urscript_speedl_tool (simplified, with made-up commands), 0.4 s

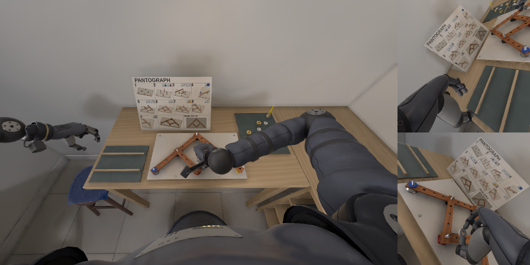R 8 544 254, 0 100 0, -39 0 92, 9, tips 18 30 107, 18 62 108, 6 45 63, -10 43 56, -22 42 51. L -474 489 311, 0 100 0, -56 0 -83, 41, tips 15 -19 124, 24 -75 125, 6 -75 125, -10 -40 65, -21 -39 59. Base. Head -9 53. Camera 641, 0 80 61, 100 0 0

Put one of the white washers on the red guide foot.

right: speedl(in_tool([0.042, -0.021, 0.015, 0.00, 0.00, 0.00]), a=5)
right: rq_move(241)
right: set_thumb([-0.001, -0.008, 0.005])
right: set_index([0.000, 0.007, 0.003])
right: set_middle([0.000, -0.002, 0.003])
right: set_ring([0.000, -0.001, 0.003])
right: set_little([0.002, -0.001, 0.004])
left: speedl(in_tool([0.000, 0.000, 0.000, 0.00, 0.00, 0.00]), a=5)
left: rq_move(145)
left: set_thumb([0.000, 0.000, 0.000])
left: set_index([0.000, 0.000, 0.000])
left: set_middle([0.000, 0.000, 0.000])
left: set_ring([0.000, 0.000, 0.000])
left: set_little([0.000, 0.000, 0.000])
set_base([0.000, 0.000, 0.000])
set_head([0.00, 0.00])
